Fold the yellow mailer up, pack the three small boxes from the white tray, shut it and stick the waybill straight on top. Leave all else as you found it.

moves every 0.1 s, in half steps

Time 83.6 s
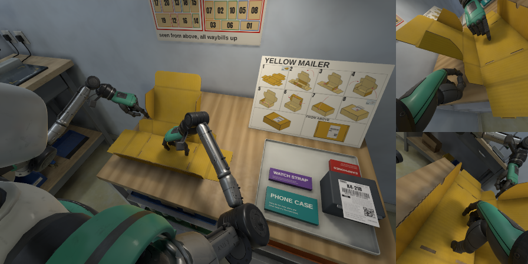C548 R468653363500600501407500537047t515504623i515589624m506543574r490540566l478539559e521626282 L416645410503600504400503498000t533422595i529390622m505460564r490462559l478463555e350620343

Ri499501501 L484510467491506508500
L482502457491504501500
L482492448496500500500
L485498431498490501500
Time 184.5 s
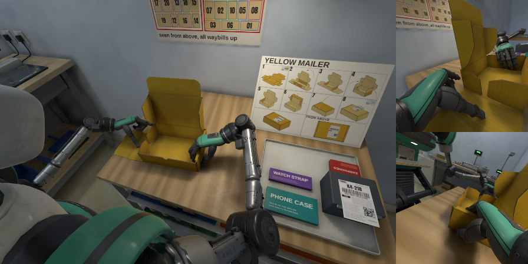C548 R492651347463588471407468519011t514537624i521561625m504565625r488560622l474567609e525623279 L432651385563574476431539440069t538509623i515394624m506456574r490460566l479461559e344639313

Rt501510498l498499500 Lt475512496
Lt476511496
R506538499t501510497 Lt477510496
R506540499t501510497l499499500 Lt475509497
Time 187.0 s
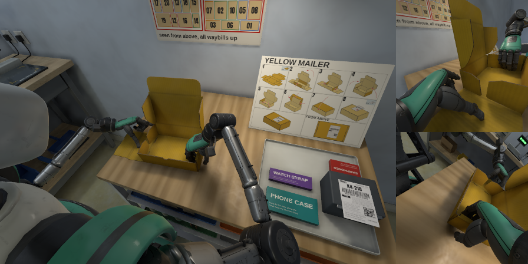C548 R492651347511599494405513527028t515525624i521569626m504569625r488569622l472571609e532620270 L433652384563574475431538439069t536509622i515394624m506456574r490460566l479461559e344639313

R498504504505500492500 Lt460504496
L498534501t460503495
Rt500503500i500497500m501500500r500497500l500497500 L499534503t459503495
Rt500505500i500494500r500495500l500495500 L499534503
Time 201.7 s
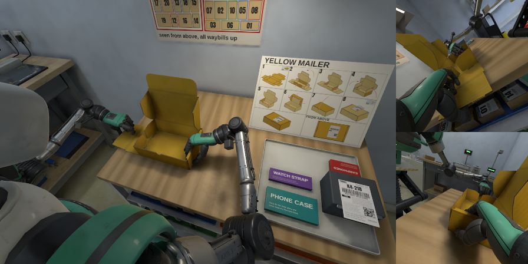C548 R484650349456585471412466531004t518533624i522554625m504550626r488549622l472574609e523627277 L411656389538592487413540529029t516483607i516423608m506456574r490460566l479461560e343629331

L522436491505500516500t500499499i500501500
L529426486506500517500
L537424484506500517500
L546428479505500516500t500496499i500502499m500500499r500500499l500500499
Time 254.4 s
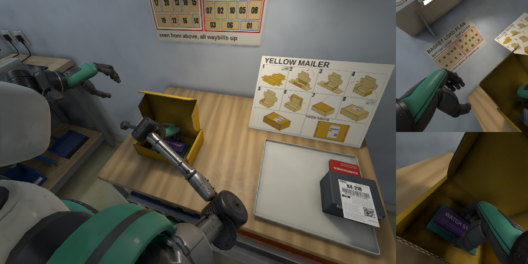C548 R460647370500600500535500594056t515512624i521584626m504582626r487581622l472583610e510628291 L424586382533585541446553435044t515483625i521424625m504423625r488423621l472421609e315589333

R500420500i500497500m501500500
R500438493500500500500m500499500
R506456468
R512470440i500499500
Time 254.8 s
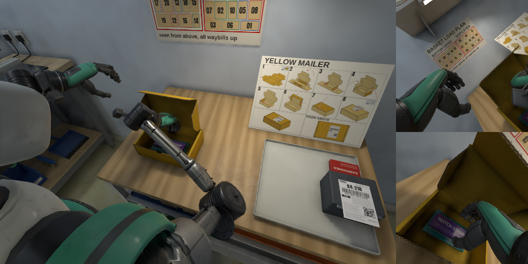C548 R460633367500600501535500594054t515513624i521582626m504582626r487581622l472583609e510625294 L424586382534585541446553435044t515483625i521424625m504423625r488423621l472421609e315589333

R519482417e534508464
R526488406e541508453
R544492416
R560496434
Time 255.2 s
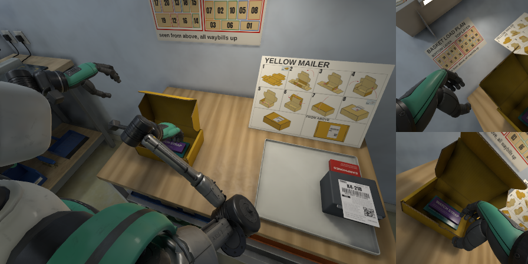C548 R466630350499600501535499594054t515513624i521581626m504582626r487582622l472583609e518627285 L424586382534585541446553435044t515483625i521424625m504423625r488423621l472421609e315589333

R580498448
R597498456
R608498466
R609496475t500497500i500503500m500502500r500503500l500503500
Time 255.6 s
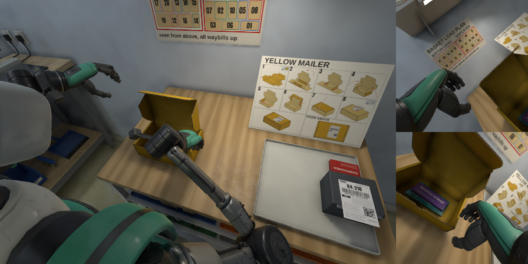C548 R485630340499600501535500594054t515513624i521581626m504582626r487582622l472583610e531624265 L424586382534585541446553435044t515483625i521424625m504423625r488423621l472421609e315589333

R608494480499500498500t500495500i500505500m500504500r500505500l501502500e553450408
R604492485498500497500l501502500e546444415
R606488488496500498500l500503500
R608484492496500498500
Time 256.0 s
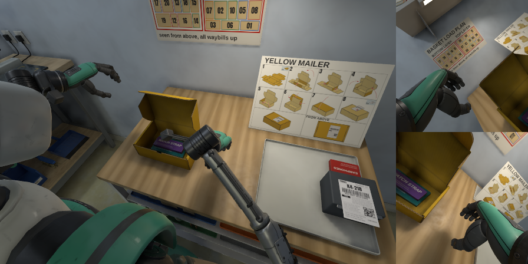C548 R508628337500600499535501594062t515508624i521586626m504585626r487586622l473587610e540613247 L424586382534585541446553435044t515483625i521424625m504423625r488423621l472421609e315589333

R609484493498500497500
R610484495498500497500
R613484496498500497500l500501500
R614484497498500497500
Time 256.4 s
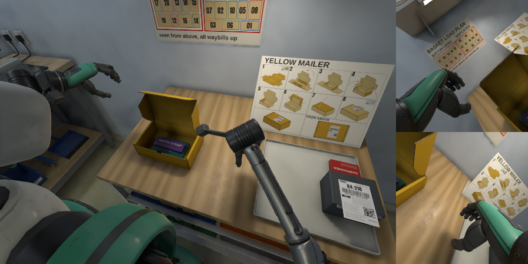C548 R531625335502600497535502594063t515508624i521586626m504585626r487586622l472589609e543604236 L424586382534585541446553435044t515483625i521424625m504423625r488423621l472421609e315589333

R612484499498502497500
R612486499498502497500
R610490500498500497500
R609494501498500497500
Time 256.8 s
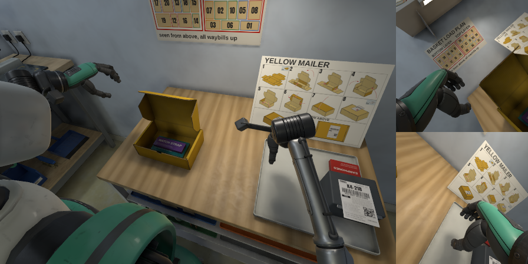C548 R555622335504600495535503594063t515508624i521586626m504585626r487586622l472589609e544601234 L424586382533585541446553435044t515483625i521424625m504423625r488423621l472421609e315589333

R607496502
R604500501498502497500
R603504502
R603506502500502496500
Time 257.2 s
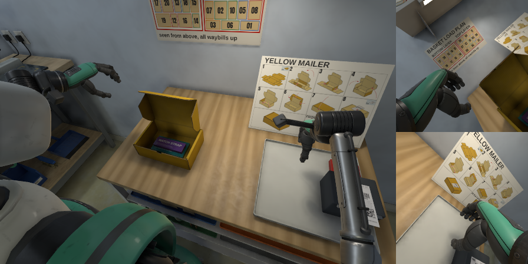C548 R577622335505600493536505593063t515508624i521586626m504585626r487586622l472589609e546597238 L424586382533585541446553435044t515483625i521424625m504423625r488423621l472421609e315589333

R601508503500500496500
R601510503498500497500
R601512503498502497500
R601514503
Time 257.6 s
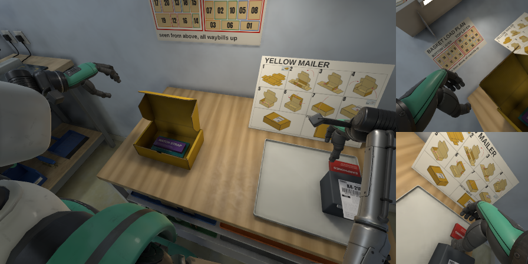C548 R599624335507599492536505593063t515508624i521586626m504585626r487586622l472589609e547598247 L424586382533585541446553435044t515483625i521424625m504423625r488423621l472421609e315589333

R599516504500502496500
R590518505
R557512505500500496500
hold
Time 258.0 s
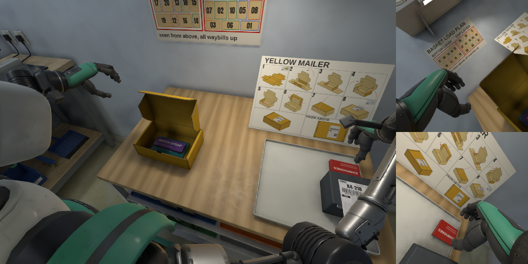C548 R617628335508599491537505593063t515508624i521586626m504585626r487586622l472589609e546596261 L424586382533585541446553435044t515483625i521424625m504423625r488423621l472421609e315589333

hold
R498500501499500498500
hold
hold
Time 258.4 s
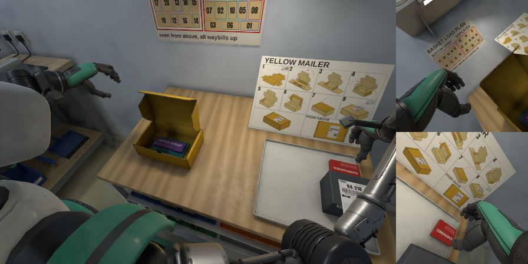C548 R617628336509599491537505593063t515508624i521586626m504585626r487586622l472589609e546596261 L424586382533585541446553435044t515483625i521424625m504423625r488423621l472421609e315589333

R501540497
R503578493
R505584492500502500500
R504562495
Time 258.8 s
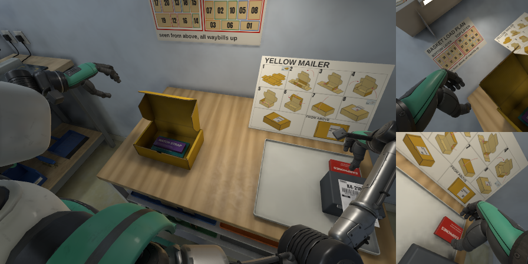C548 R618640335509599491537505593063t515508624i521586626m504585626r487586622l472589609e545600260 L424586382533585541446553435044t515483625i521424625m504423625r488423621l472421609e315589333

R502548499
R502540499
R501536497
R501530497
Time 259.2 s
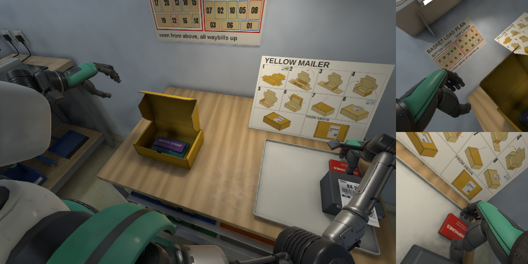C548 R618649334509599491538505593063t515508624i521586626m504585626r487586622l472589609e544603261 L424586382533585541446553435044t515483625i521424625m504423625r488423621l472421609e315589333

R502520499
hold
hold
hold
hold
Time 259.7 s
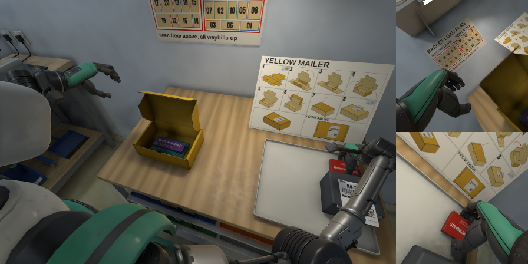C548 R618652334509599491538505593063t515507624i521586626m504585626r487586622l472589609e544604261 L424586382533585541446553435044t515483625i521424625m504423625r488423621l472421609e315589333

R499500498
R499504498
R500506500
R500510500
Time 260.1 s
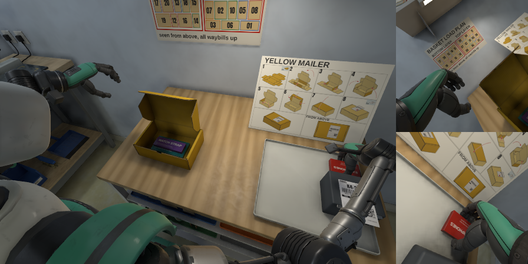C548 R618652334509599491538505593063t515507624i521586626m504585626r487586622l472589609e544604261 L423586382534585541446553435044t515483625i521424625m504423625r488423621l472421609e315589333

R500500500
hold
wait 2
Ri500500499
hold
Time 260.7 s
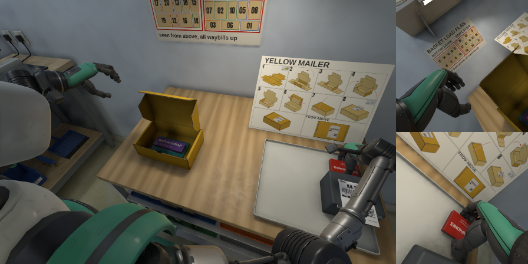C548 R618652334509599491538505593063t515507624i521586625m504585626r487586622l472589609e544604261 L424586382533585541446553435044t515483625i521424625m504423625r488423621l472421609e315589333

hold
hold
Rt500504500i500495501m500496500r500496500l500498500
R500498500499500498500t500505500i500494501m500495500r500495500l500493500
Rt500505500m500495499l500491500
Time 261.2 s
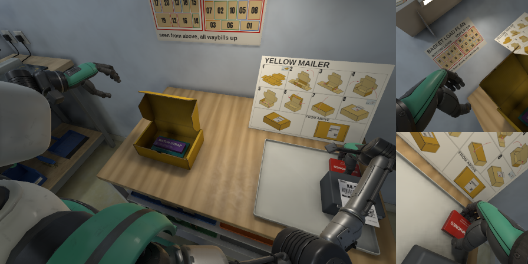C548 R618652334510599490538505593056t515510624i521582626m504582626r487583622l473583611e544604261 L424586382533585541446553435044t515483625i521424625m504423625r488423621l472421609e315589333

Rt500505500i500495500m500494500r500495500
Ri500498500m500499500r500494500l500497499
Rt500511499i500495499m500498499
Rt500518498i500492499m500497499r500498499
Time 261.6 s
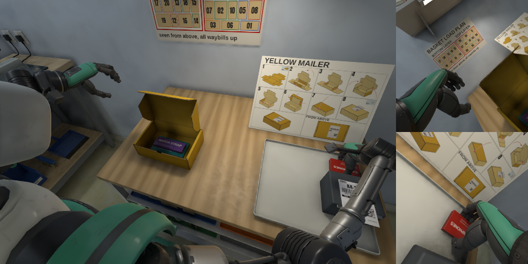C548 R618652334510599490538505593054t516511624i521580625m504580625r487579622l473578609e544604261 L424586382533585541446553435044t515483625i521424625m504423625r488423621l472421609e315589333

Rt500519498m500496499r500498499
Rt500519498i500490499m500494499l500498500
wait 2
R498476501
R497448502
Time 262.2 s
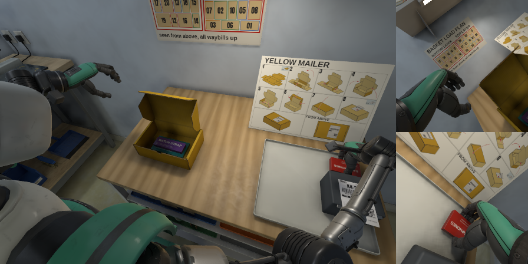C548 R618649334510599490538505593053t516512624i521580625m504580625r487579621l473576609e544604260 L424586382533585541446553435044t515483625i521424625m504423625r488423621l472421609e315589333

R497424502
R495414503
R495414503
R492424503
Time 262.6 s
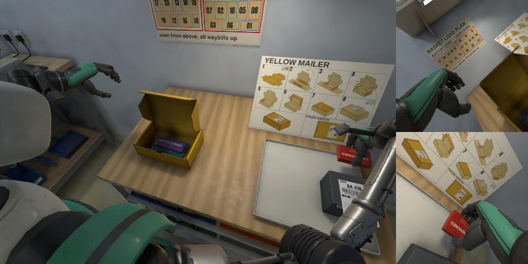C548 R617632335510599490538505592053t516512624i521580625m504580625r487579621l473576609e546599260 L424586382533585541446553435044t515483625i521424625m504423625r488423621l472421609e315589333

R471454502
R444482502
R426500502
R418500501
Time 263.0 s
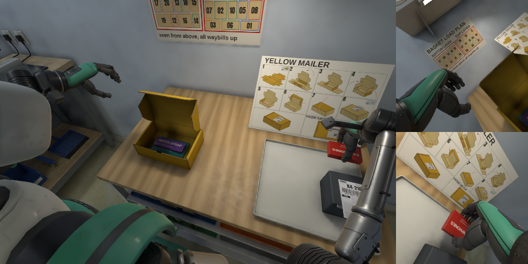C548 R605628336510599490538505592053t516512624i521580625m504580625r487579621l473576609e546600253 L424586382533585541446553435044t515483625i521424625m504423625r488423621l472421609e315589333

R411500501499498503500
R406500500
R401502500e500490451
R397502501
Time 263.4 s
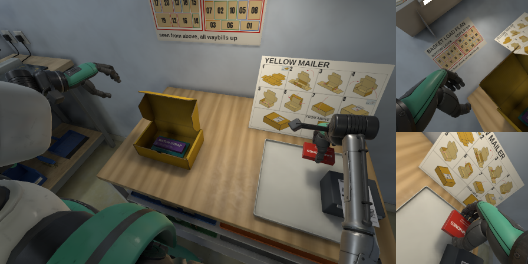C548 R585628336510599490537505593053t516512624i521580625m504580625r487579621l473576609e546599242 L424586382533585541446553435044t515483625i521424625m504423625r488423621l472421609e316589333

R394502500
R391500499500498500500
R390502500
R387502500
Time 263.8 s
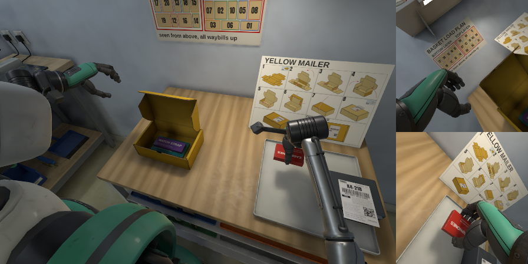C548 R563629336511599491536505593053t516512624i521580625m504580625r487579621l473576609e545598236 L424586382533585541446553435044t515483625i521424625m504423625r488423621l472421609e316589333

R387502500t499518497
R385500501
R385500501
R385500501
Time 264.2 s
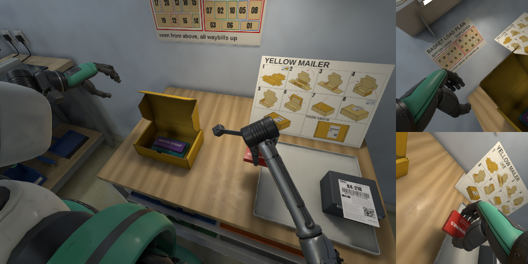C548 R539629336510599491536505593052t515512624i521580625m504580625r487580621l473576609e545601237 L424586382533585541446553435044t515483625i521424625m504423625r488423621l472421609e316589333

R385502501
R387502500
R388502501
R391502502499498503500
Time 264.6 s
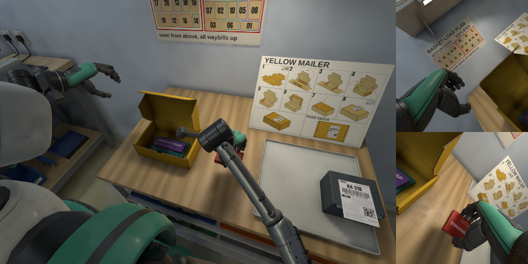C548 R515629337510599491536505593052t515512624i521580625m504580625r487580621l473576609e542609248 L424586382533585541446553435044t515483625i521424625m504423625r488423621l472421609e316589333

R392502504
R394502504
R395500516
R395502528e452524601
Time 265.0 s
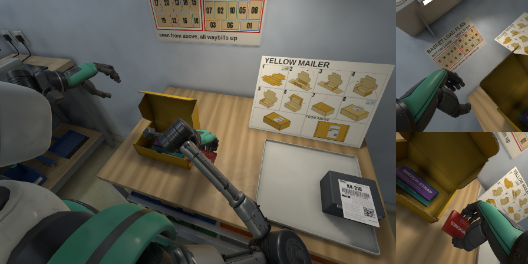C548 R492630340509599491535505593052t515512624i521580625m504580625r487580621l473576609e535619265 L424586382533585541446553435044t515483625i521424625m504423625r488423621l472421609e316589333

R396502537e460496605
R398502540e467472606
R403502544e468460600
R413502549e465452592
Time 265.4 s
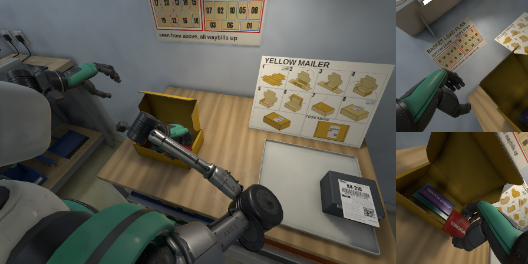C548 R471630349510599491535505593052t515512624i521580625m504580625r487580621l473576609e527615287 L424586382533585541446553435044t515483625i521424625m504423625r488423621l472421609e316589333

R434504565e473444578
R455506580e474450564
R470506587e467468549
R474512580
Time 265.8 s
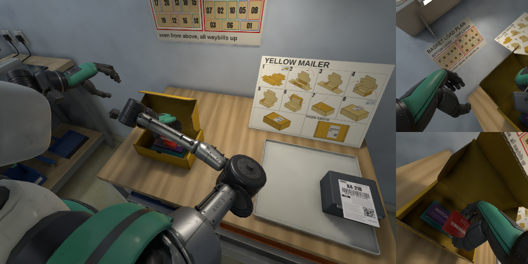C548 R462632365510599490535506593052t515512624i521580625m504580625r487580621l473576609e520605302 L424586382533585541446553435044t515483625i521424625m504423625r488423621l472421609e316589333

R481528552
R487544525
R495552508
R499550503
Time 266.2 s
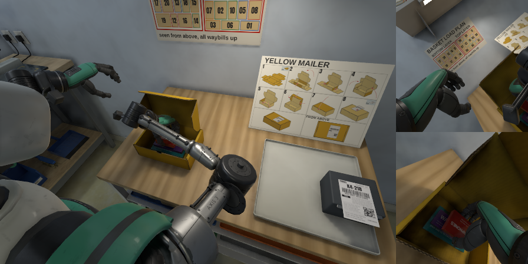C548 R460641370509599490535506593052t515512624i521580625m504580625r487580621l473576609e516608304 L424586382533585541446553435044t515483625i521424625m504423625r488423621l472421609e315589333

R500538500
R502524499t500514499i499492500m501496500r501498500
R502510499t500505500i500497500m500499500r500499500
Rt500499500i500501500m500501500r500501500l500501500
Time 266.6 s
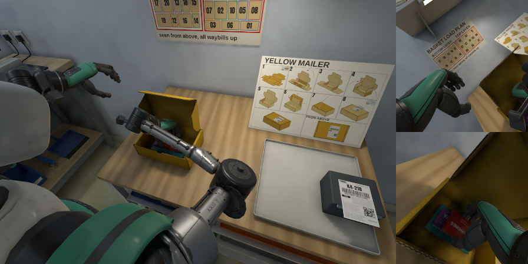C548 R460645370509599491535505594054t515511624i521580626m504580625r487580622l473576609e516610302 L424586382533585541446553435044t515483625i521424625m504423625r488423621l472421609e315589333

Rt500499500i500502500r500502500l500502500
Rt500499500i500502500m500502500r500502500l500503500
R500502500t500498500i500502500m500503500r500503500l500503500
Rt500496500i500504500m500504500r500504500l500504500
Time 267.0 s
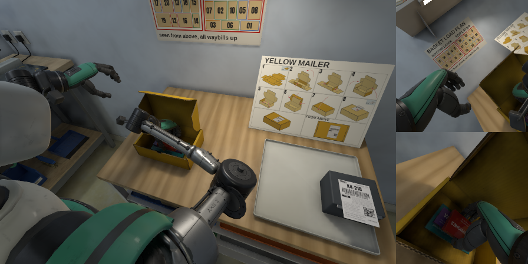C548 R460645370509599491535505594059t515509624i521583626m504583625r487583621l473579609e516610302 L424586382533585541446553435044t515483625i521424625m504423625r488423621l472421609e315589333

Ri500503500
Rt500498500r500503500l501504500
Rl501504500
Rt500501500
Rl500502500
Rl499502500
Rl499502500
Rl500502500
R500492500l500501500 Lt500503500i500497500m500497500r500498500l500497500
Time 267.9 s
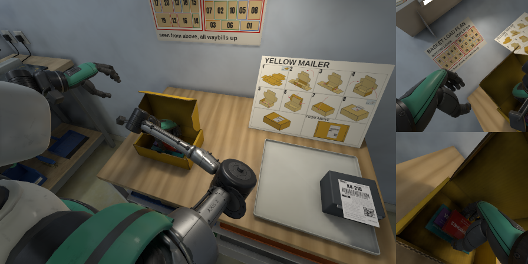C548 R460645370509599491535505594063t515507624i521586626m504586625r487586621l472588609e516610302 L424586382533585541446553435044t515483625i521424625m504423625r488423621l472421609e315589333

R499452498e501478513 L501498502t500508500i500491500m500492500r500492500l500492500
R500416493e504464518 Lt500514500i500486500m500486500r500487500l500487499
R507426465 Lt500517500i500483500m500483500r500484500l500486497
R514458432 L500500500t501515500i500486500m500486500r500487500l500489496
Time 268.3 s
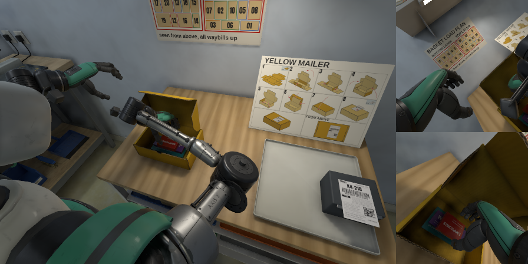C548 R460633368509599491535505594063t515507624i521586626m504586625r487586621l472588609e517605304 L424586383534585541446553435071t514496625i521410626m504410625r488410621l472408608e316590333

R522480414499500498500e549480469 Lr500491500l500493497
R529486411e563452468 L503498498498498501500
R551490426e576438452 L522492491495490503500
R575496442e577454431 L549488484490484506500
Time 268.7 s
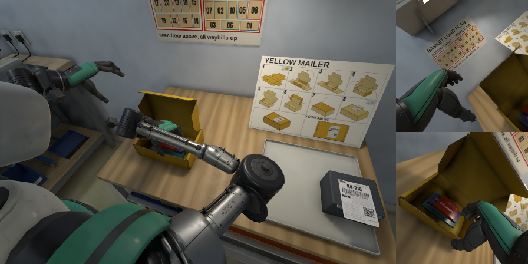C548 R466630350510599492535504594063t515507624i521586626m504586625r487586621l472588609e530598296 L425586382532586541447551432089t515505625i521401626m504402625r487401621l472401605e320592337

R594498454e574472407 L577482480486480508500
R602500455e569480391 L594482481486478511500
R600498459e560476388 L599488488487480510500
R589496466500498500500t500503500i500498500m500497500r500497500l500498500e547472390 L596500499486482508500
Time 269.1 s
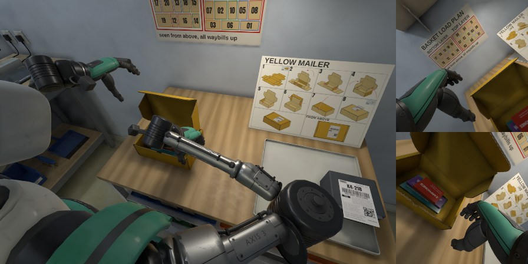C548 R487629341509599491535505594063t515507624i521586626m504586625r487586621l472588609e544592275 L442583379520591536455541421089t515505625i521401626m504402625r488401621l472401605e350595356

R567496479507486503500t500509500i500492500m500492500r500491500l500492500 L592508508485484507500
R545494493512474504500t500512500i500489500m500488500r500488500l500489500 L588514513485484507500
R537494498513468506500t500511500i500488500m500488500r500488500l500489500 L571522512487484506500
R535494499516466507500t500510500i500495500m500495500r500495500l500496500 L551528510489486505500
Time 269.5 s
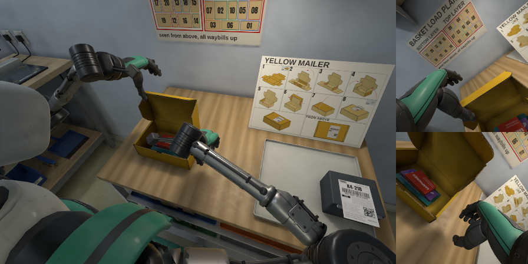C548 R498628339508600499520500598041t515518624i521575626m504574625r487575622l472577609e549586253 L460586380511596527463530412089t515505625i521401626m504402625r488401621l472401605e373591361

R532494499517466508500t500503500i500494500m500495500r500495500l500496500 L526540507493492504500
R531494497517466508500t500503500l500497500 L508554505
R529492498516466507500i500497500m500499500 L499572503e477534493
R531492500516464507500t500508498i500495499m500498499 L498580501e473536491
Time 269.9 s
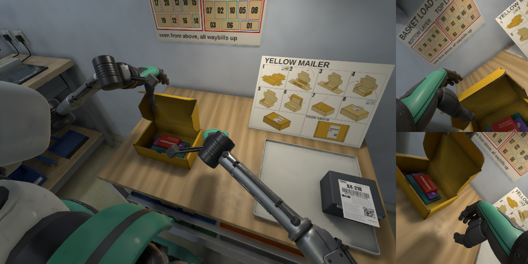C548 R504627339502599512495488599032t515523625i521570626m504570625r487570622l472573609e548579235 L463597381508597525465526410089t515505625i521401626m504402625r488401621l472401605e375595360

R531494500517464508500t500501500i500499500m500499500 L498556501e481524493
R529494498517466508500i500501500m500499500
R527494498516466507500i500502500
R525494499516466507500
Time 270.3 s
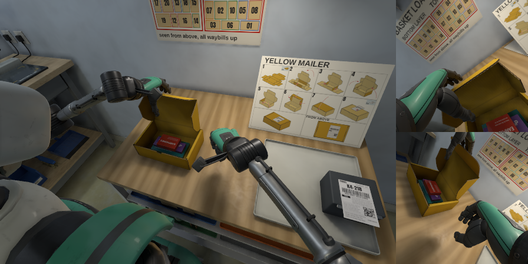C548 R510626339493597522471476593029t515525624i521569625m504569625r487570622l472572610e546574226 L463605381509596525465526410089t515505625i521401626m504402625r488401621l472401605e373599359

R524494501516466507500 L500500500
R522494501516468507500
R513494502510478505500
hold
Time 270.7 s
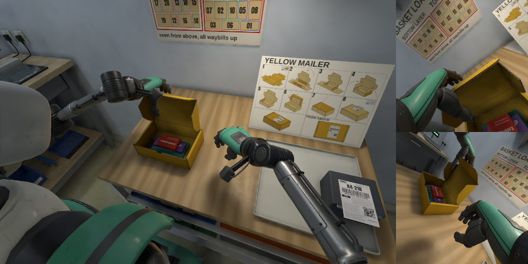C548 R514625339483594530455466582030t515524624i521569625m504569625r487570622l472572610e545573224 L463605381509596525465526410089t515505625i521401626m504402625r488401621l472401605e373599359

hold
R497500499500500500500
L499500498
R499500498 L494500487
